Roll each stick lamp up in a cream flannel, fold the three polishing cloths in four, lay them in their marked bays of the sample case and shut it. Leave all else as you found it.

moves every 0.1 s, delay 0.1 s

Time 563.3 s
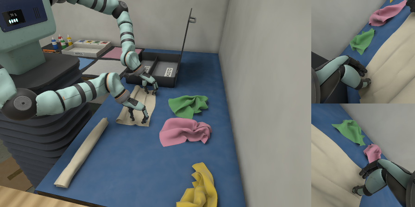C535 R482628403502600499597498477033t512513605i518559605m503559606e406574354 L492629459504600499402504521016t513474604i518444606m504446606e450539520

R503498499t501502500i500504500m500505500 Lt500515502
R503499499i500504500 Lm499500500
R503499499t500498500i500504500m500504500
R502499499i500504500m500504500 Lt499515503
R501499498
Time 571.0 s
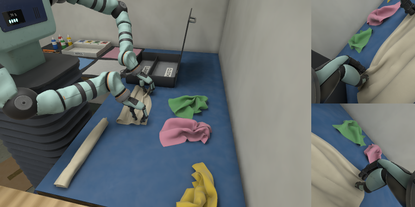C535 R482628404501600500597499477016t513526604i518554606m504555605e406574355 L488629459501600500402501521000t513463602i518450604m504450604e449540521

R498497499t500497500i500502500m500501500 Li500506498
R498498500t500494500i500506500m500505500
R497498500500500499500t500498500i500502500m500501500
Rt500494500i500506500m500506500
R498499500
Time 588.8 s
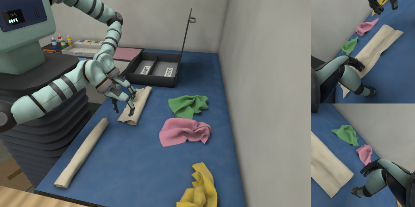C535 R468614397503600499598497478044t513511605i518567606m503568605e392580348 L461628445501600500403501524058t512496604i518426605m503425606e442552519

hold
hold
R499499501t500499500i500501500 L500491500500500501500t500498500
R500499502500499500500m500501500 L501484501i500502500m500502500
R501499504 L503482501t501495500i500503500e506489503
R502499505t500499500i500501500 L505484502t500499500i500502500
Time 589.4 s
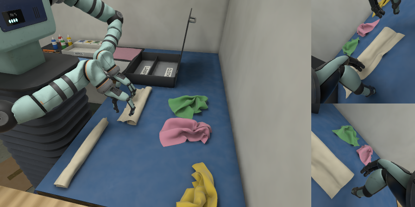C535 R468614398503600499598497479045t513511605i518568606m503568605e393580349 L462624446500600500403500524056t512495604i518426605m503426606e443550520

R504500508t500499500i500501500 L511489504t500496500i500502500
R506501511i500502500m500501500 L518494506t500499500i500501500
R509502515t500499500i500501500 L526496509500499499500t500501500m500501500
R511503518t500498500i500501500 L532497511t500501500
R511504518e516494515 L534497512500499499500m500502500e509484501
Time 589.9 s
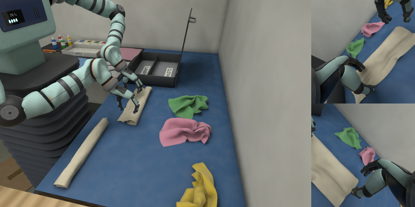C535 R472615404503600499598497479047t513510605i518569606m503569605e397579354 L472620449500600500403500524052t513492604i518428605m503427606e446544522

R510505516500501500500i500501500m500501500e515493513 L533497512500499499500t500499500i500501500
R508506513 L525497508500499499500
R505507508t500501500i499500500 L517498505i500502500m500502500
R501511504i500499500m501500500 L508505503t500496500i500503500
R499513500 L501510501500500499500t500499500i500501500m500501500
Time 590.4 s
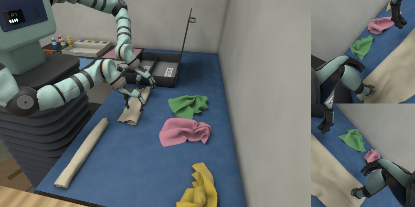C535 R477620412502600499598498478049t513509605i518570605m503570605e403576361 L486620454501600500403501522050t513492604i518430605m503429606e449538522

R499508499 L498507499
hold
hold
hold
R499500500 L499500500m500501500
R499502500 L499502500
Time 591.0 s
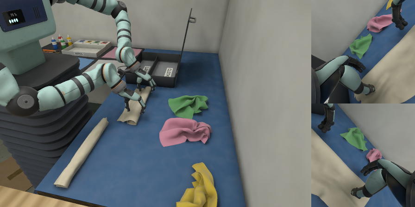C535 R477623412502600499598497478048t513509605i518569606m504570605e403576361 L486623454502600500403502522048t513491604i518431605m503430606e449540522

R499503499 L499503499t500499500i500501500
R499504499m500499500 L499504499
R499504499 L499504500
R499504500 L499504500
R499504500t500501500 L499504499
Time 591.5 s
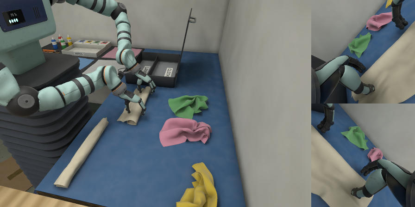C535 R477626412502600499598497478047t513509605i518569606m504569605e403576361 L487626455502600500403502522046t513490604i518431605m503431606e448541521

R499504499 L499504499500499499500
R499503499 L499503499
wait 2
Rt500501500i500498500m500498500 Lt500498500i500502500m500502500
Rt500502500m500499500 Lt500497500
Rt500507499i500496499m500498499 Lt500499500i500501500
Rt499500500i500499500m499500500 Lt500497500i500502500m500502500
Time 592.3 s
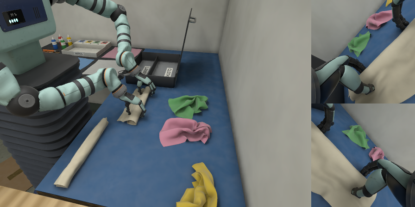C535 R477628412502600499598497478045t513510605i518568606m504568605e403576361 L487628454503600500402503521044t513489604i518433605m503432606e448544520

Rt500505500i500497500m500497500 Lt500499500i500501500
Rt500500501i500499500m500499500
Rt500501500i500499500 Lt500494499i500504499m500503499
Rt500506499i500496499m500498499 Lt499500500i500501500m500501500
Rt500501499i500500501m499500500 Lt500495500i500504500m500503500
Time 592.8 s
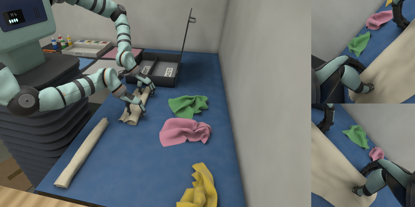C535 R477628412502600499598497478039t513514605i518565605m504566605e403576361 L487628454503600500402503521039t513486604i518434605m503434606e448543520

Rt500505499i500497500m500498500 Lt500501500i500500501m500501500
Rt500500501i500499500 Lt500497500i500502500
Rm500500501 Lt500500501m500502500
Rt500505499i500496499m500499500 Lt500498500i500503500m500501500
Rt501512498i500492499m500496500 Lt501493499i500506499m500503499
Rt501514497i500491499m500495499 Lt500498500i500501500m500501500
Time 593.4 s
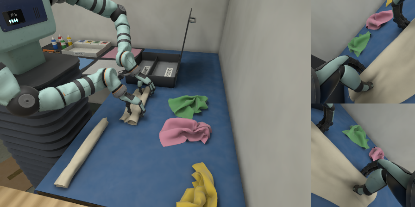C535 R477628412502600499598497478033t513518605i518562605m503565605e403576361 L487628454503600500402503521033t513483605i518438605m503437605e448543520

Ri500492499m500495499 Lt500494499i500502499m500502499
Rt501511497i499491498m500496499 Lt500491498i500504499m500503499
Lt501487497i500508499m500505499
Rm500497499 Li500507499
Ri500490498 Lt501489498
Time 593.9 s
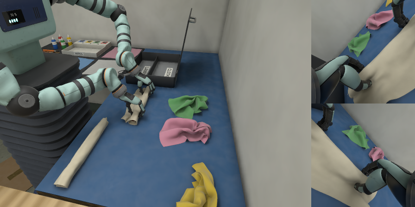C535 R477628412502600499598497478024t513523604i517559605m503560605e403576361 L487628454503600500402503521024t513477604i518441605m503441604e448543520

Lt501489497i500508498m500504499
Rt501511497 Lt501488497
hold
Rm500497500
hold
Rt501512497
hold
Rm500497499
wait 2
R499495500 L499495500500501500500m500504499
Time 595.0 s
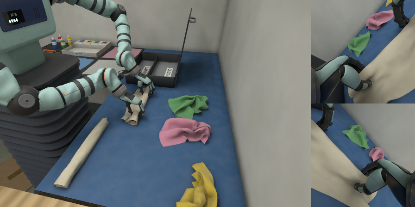C535 R477628412502600499598497478024t513522604i518558605m503559605e403576361 L487628454503600500402503521023t513477604i518442605m503441605e448543520

R498490500 L499491500
R498487500t501513497i499490498 L498488499
R498486499 L497485499i499508498e504490503
R497482500501500499500e501500497 L497481500
R496479501m500496499 L497479501
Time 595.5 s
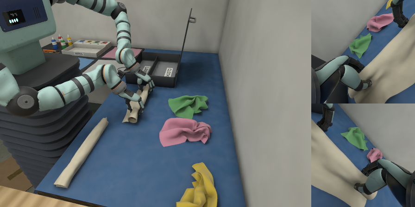C535 R477623412502600499598497478024t513522604i517558605m503559605e403577361 L486623455503600499403503522023t513477604i518442605m503442605e448540522

R495480502500500500500t501514496 L496480502
R494484503i500489497 L493484503
R490489504 L489489505
R485494506 L486493506
R481496507 L482496507
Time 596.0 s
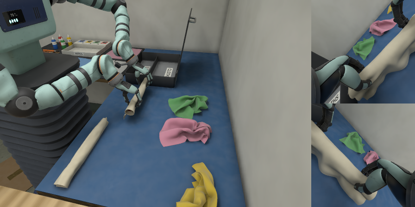C535 R474615414503600500598497478023t513522604i517558605m503558605e401578362 L483615456503600499403503522023t513477604i517442605m503442605e447535526

R479497507 L478497508
R480498507 L480497507
R483498505e492503502 L484498505
R490498503 L490499503
hold
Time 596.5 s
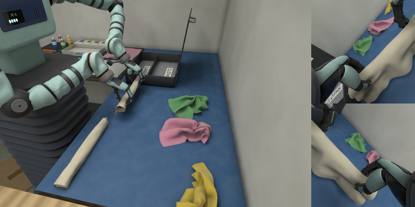C535 R464614418503600500598497478023t513522604i518558605m503558605e394581364 L473614460503600499403503522023t513477604i517442605m503442605e443535531

hold
hold
hold
hold
hold
